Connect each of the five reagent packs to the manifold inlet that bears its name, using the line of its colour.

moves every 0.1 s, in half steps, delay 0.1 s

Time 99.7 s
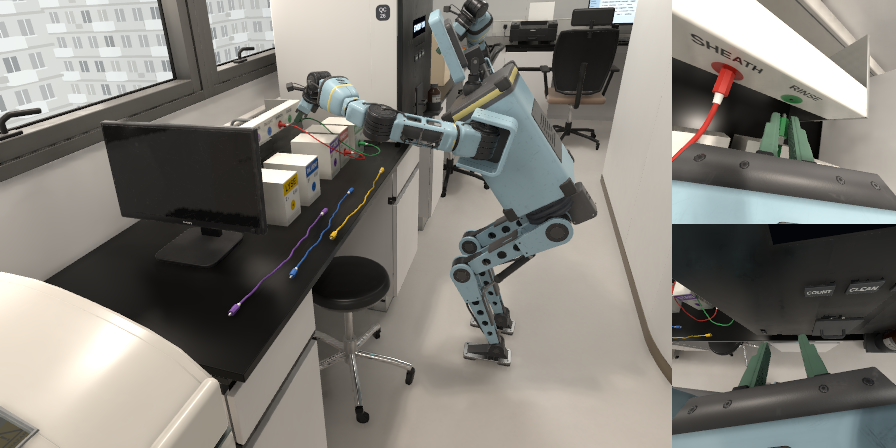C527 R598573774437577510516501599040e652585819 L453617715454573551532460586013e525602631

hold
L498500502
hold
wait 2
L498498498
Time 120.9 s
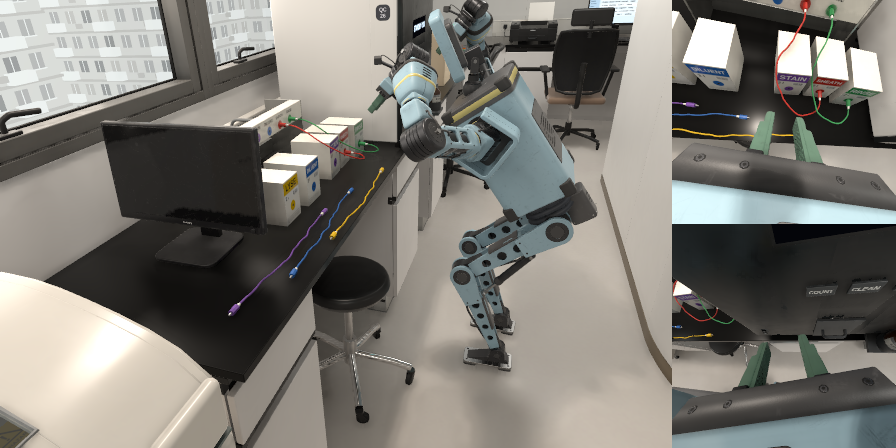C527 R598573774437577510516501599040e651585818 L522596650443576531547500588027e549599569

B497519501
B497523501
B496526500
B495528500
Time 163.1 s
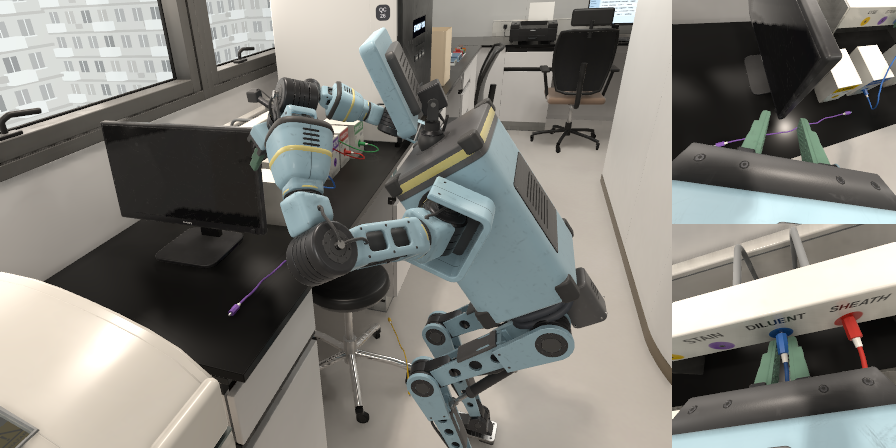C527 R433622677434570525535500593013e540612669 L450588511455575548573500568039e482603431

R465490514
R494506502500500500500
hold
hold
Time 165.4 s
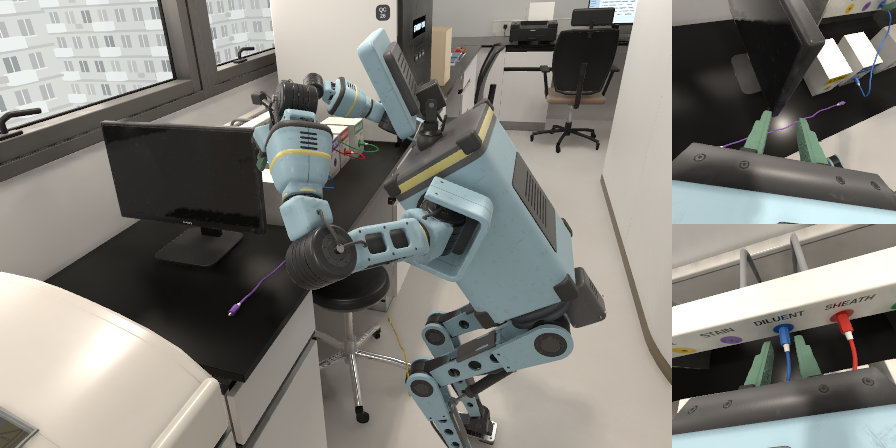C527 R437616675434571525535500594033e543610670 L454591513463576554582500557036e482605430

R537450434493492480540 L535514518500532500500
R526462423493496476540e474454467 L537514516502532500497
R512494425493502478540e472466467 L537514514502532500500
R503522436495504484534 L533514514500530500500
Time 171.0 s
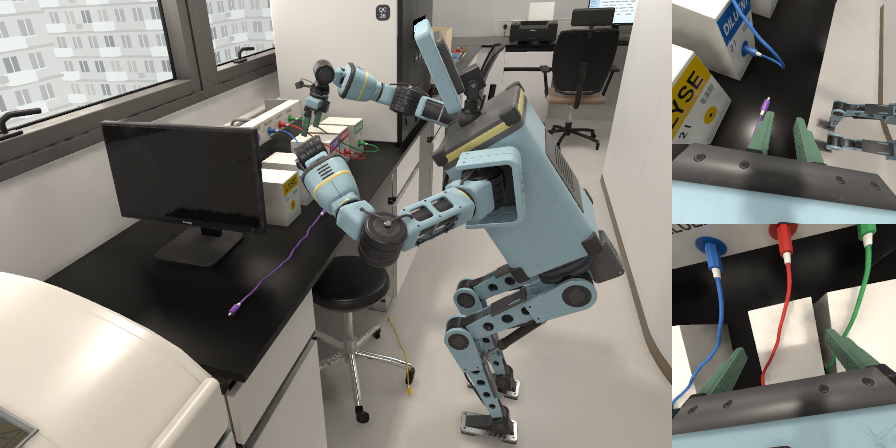C527 R466623682472596509530500595110e553598682 L484637580518575564596500472029e513627485

L469556564500516500500
R500498500 L480554543500510502500
L491550522500506502500e495514514
L492538508
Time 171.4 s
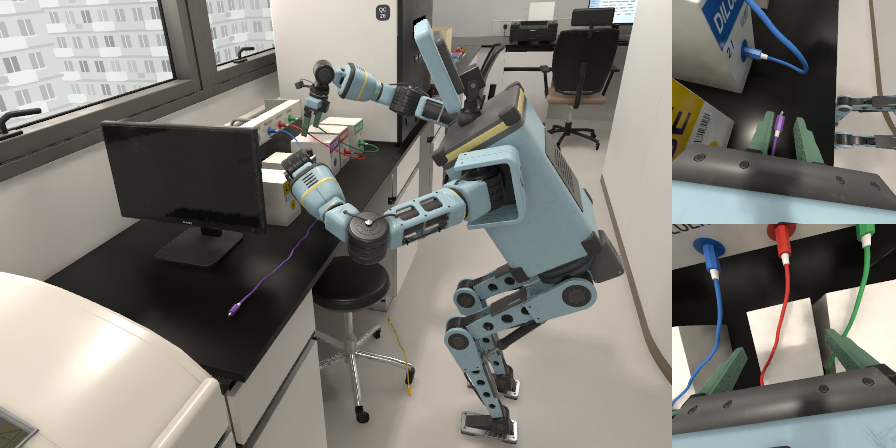C527 R466623682472596509531500595110e553598682 L479649592525575561593500462029e506633498

L494526502
L496514500
hold
hold
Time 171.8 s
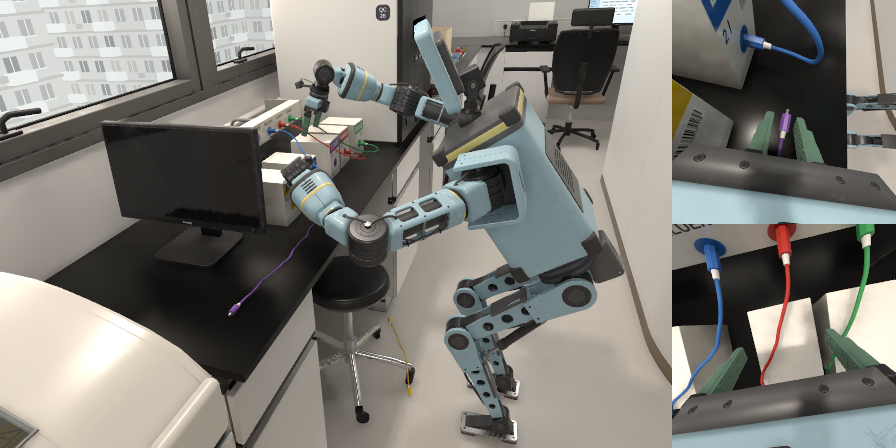C527 R466622682472596509531500595110e553598682 L478654592525575561592500462029e506635498

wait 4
R496500498
hold
hold
hold
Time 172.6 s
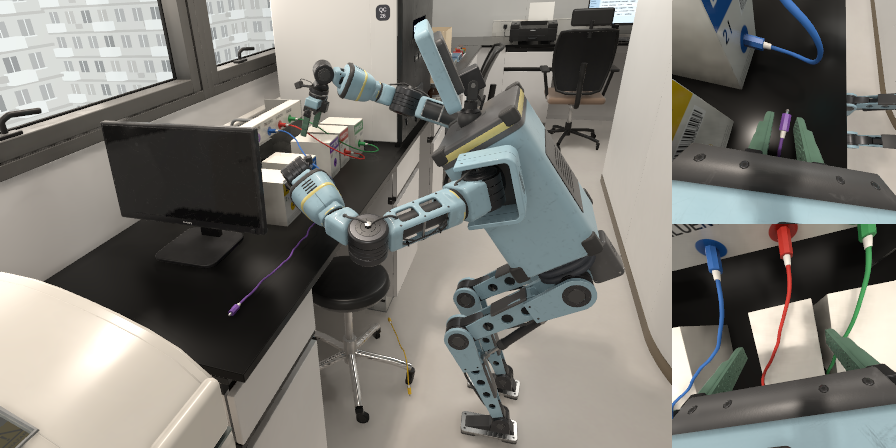C527 R466622682472596509531500595110e553598681 L478654592525575561592500462029e506635498

hold
L504504502
L506506504500502500500
L508508504500504500500
L506508504
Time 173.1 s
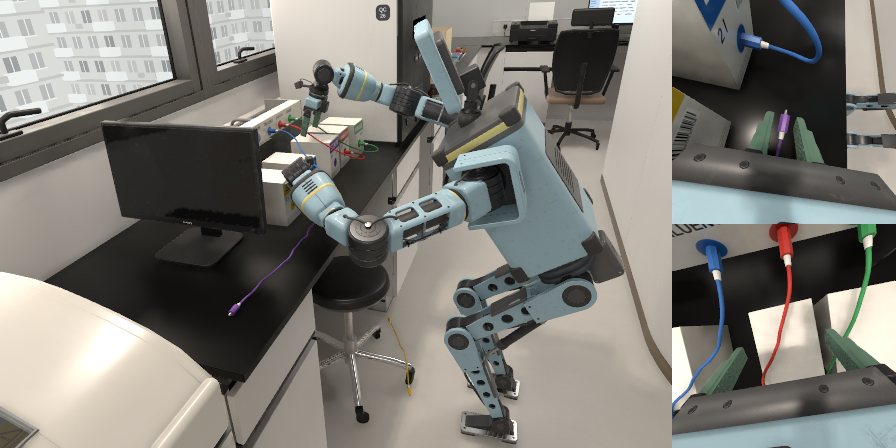C527 R466622682472596509531500595110e553598681 L478654593525575561592500461029e507635498

L502510502
L500512500
L500512500
L500512500
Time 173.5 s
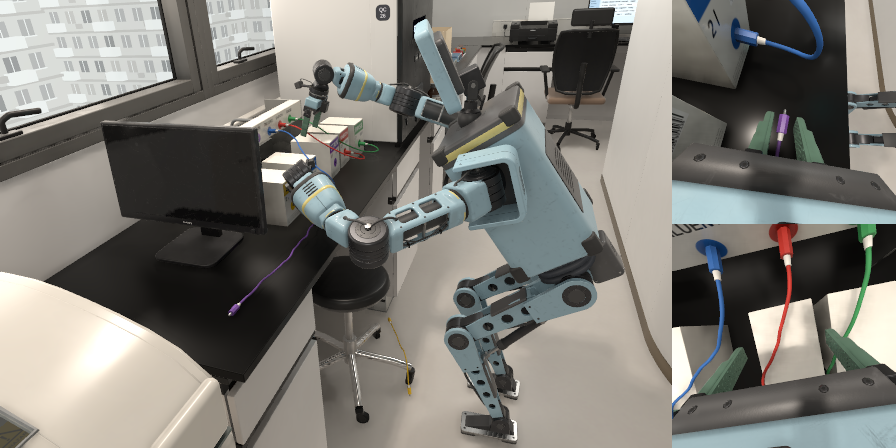C527 R466622682472596509531500595110e553598681 L479657593526575561592500460029e507636498

L500512500
L500512500
L500512498
L500500500
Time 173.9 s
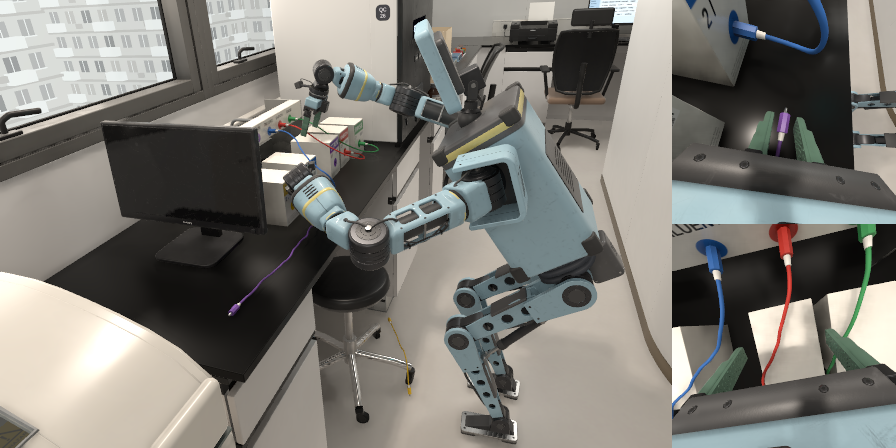C527 R466622682472596509531500595110e553598681 L479659593526575561592501460029e507637498

hold
hold
hold
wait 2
L498500496
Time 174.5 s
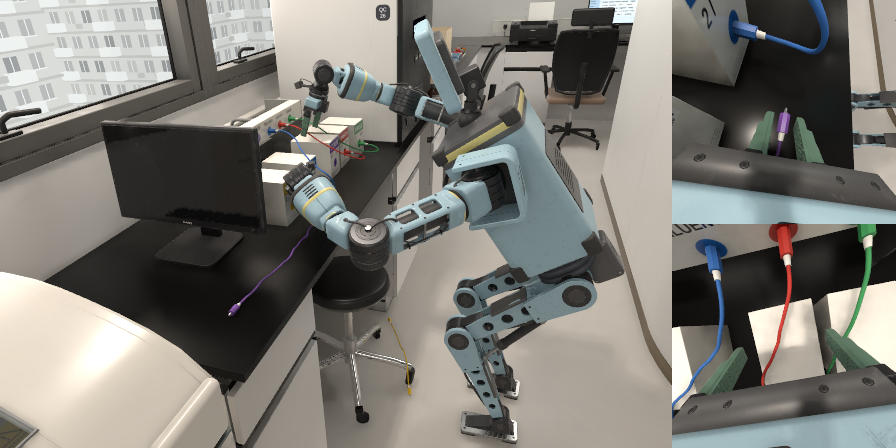C527 R466622682472596509531500595110e553598681 L479659593526575561592500460029e507637498

L498500494498500500471
hold
hold
hold
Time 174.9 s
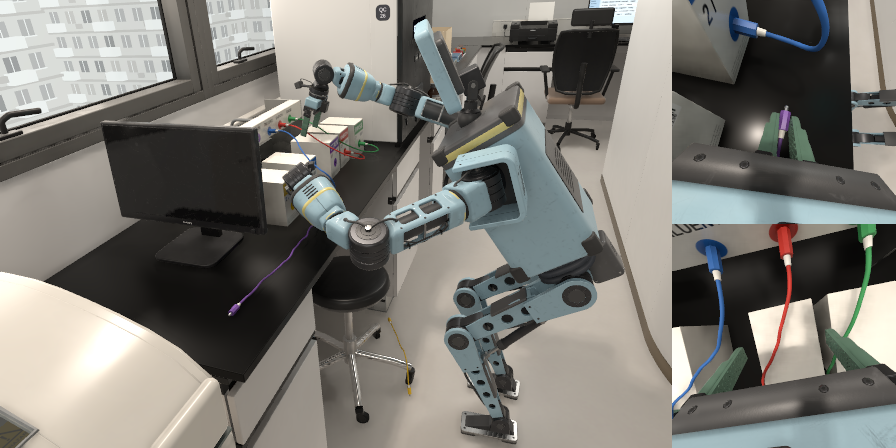C527 R466622682472596509531500595110e553598681 L479659592526576560592500460015e507637498

hold
hold
R502510500 L500486500
R506524500 L502470500500498498500
R506536502 L506444498500496496500
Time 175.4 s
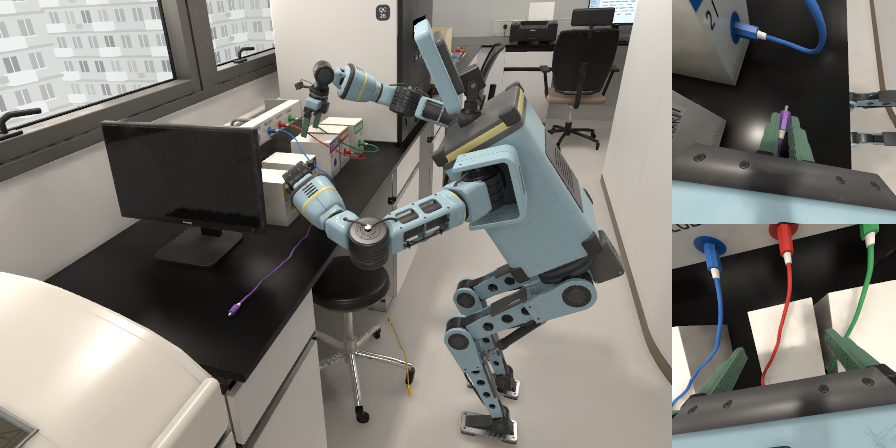C527 R466624682472596509531500595110e553599682 L479656592526576560592500461013e507636498

R504542502 L514422493500492496500
R502546500 L521406489500484492500
R500546500 L529402488497478488500e503454484
R500538500 L530402504497474486500e498448496
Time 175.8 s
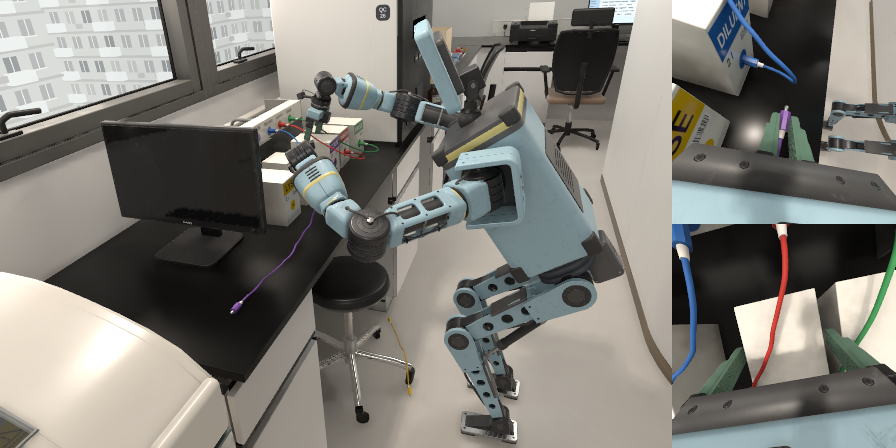C527 R467633682472596509531500595110e554605688 L482639591524575562595495470013e506631497

R500526502 L527412529497472488500
R500516502 L519436561499470488500
L511460590501468490500
L503480606502468492500
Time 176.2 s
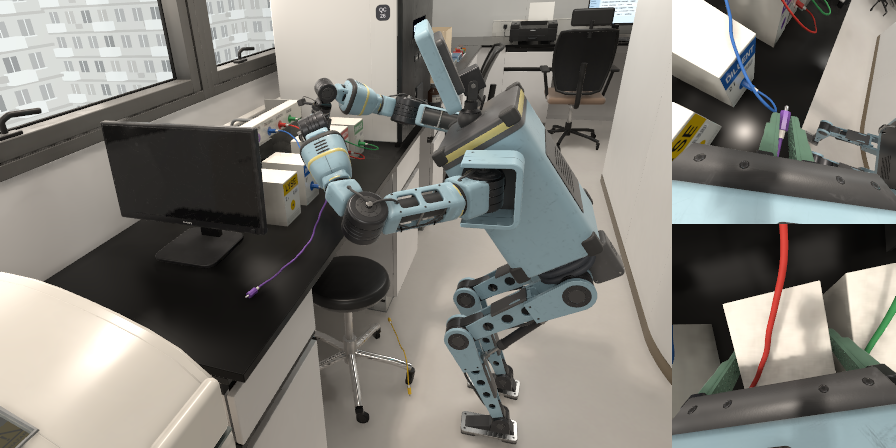C527 R467638682472596509530500595110e554609690 L488623599516574565599486491013e505621500

L502488610502468492500e478478573
L499492608502468492500e482472577
L499494606502468494500e486474579
L503500598502466494500e491478569
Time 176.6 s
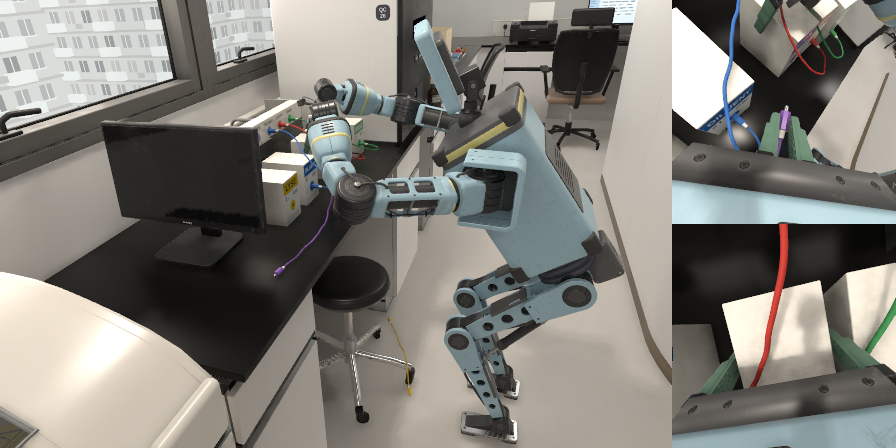C527 R467638682472596509531500595110e554609690 L488620623505573568597480515013e500616516

L504508586504464494500e495480562
L506512572504464496500
L509518558504464496500
L510522546504464496500
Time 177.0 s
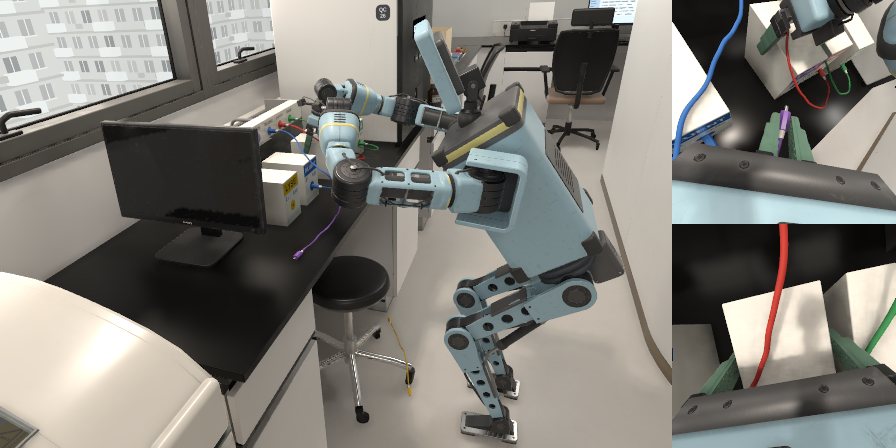C527 R467638682472596509531500595110e554609690 L490622641489572568589476539013e499611530

L512524539504462496500
L512526535504462498500
L514526531502464498500
L514526529502464496500
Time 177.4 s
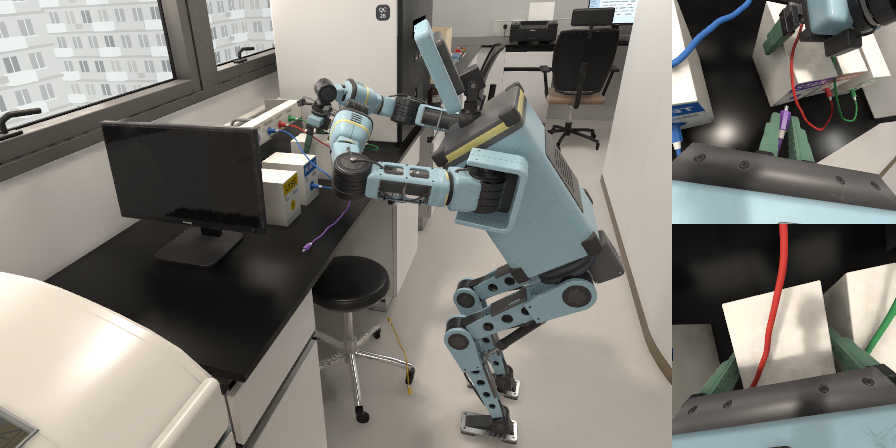C527 R467638682472596509531500595110e554609690 L492627649472571565574473562013e499610539

L514526531504462496500e509488550
L514528531504462496500
L514526529504462498500
L514528529504462498500
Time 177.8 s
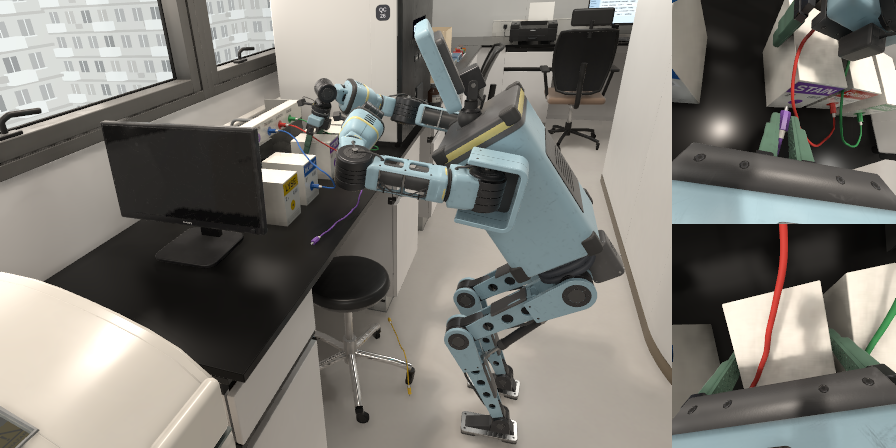C527 R467638682472596509531500595110e554609690 L495633656457570556553469579013e501608549

L514526529504464496500
L511520523502472496500
L509514516502480498500
L504508508502490500500
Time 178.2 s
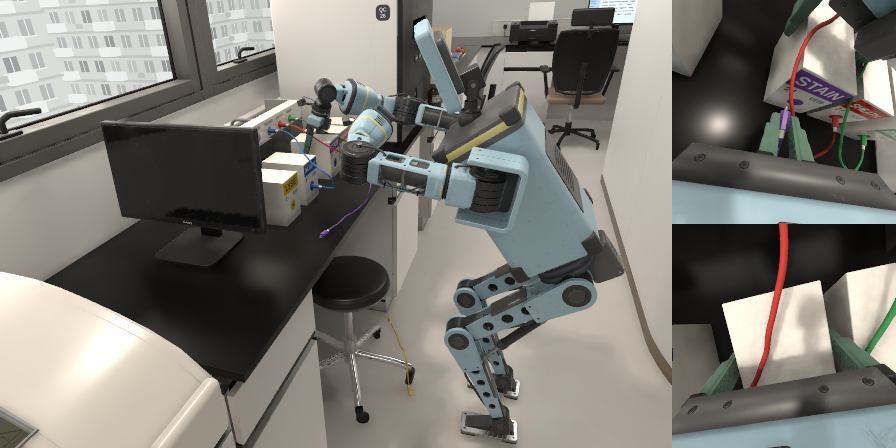C527 R467638682472596509530500595110e554609690 L498638661446570547533466588013e504609562

hold
L500500500500500500500
R500502502498500500480
hold
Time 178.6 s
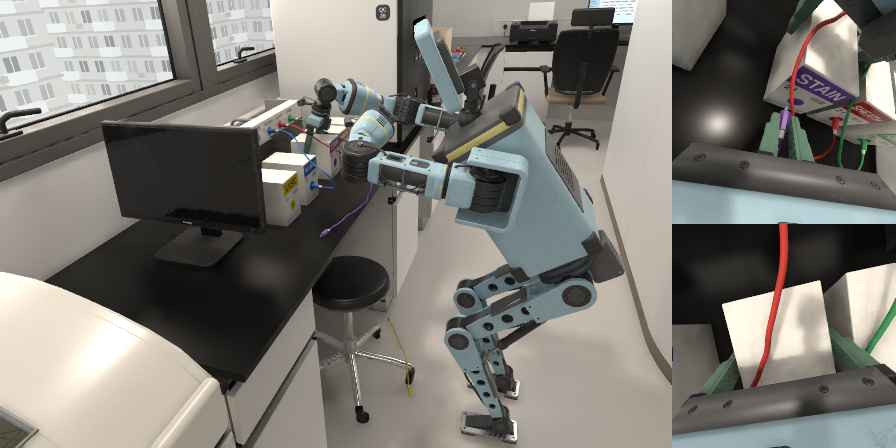C527 R467638682472596509531500595110e554609690 L498639661444570545529466589013e505610564

hold
R500500500
hold
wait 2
L498502508
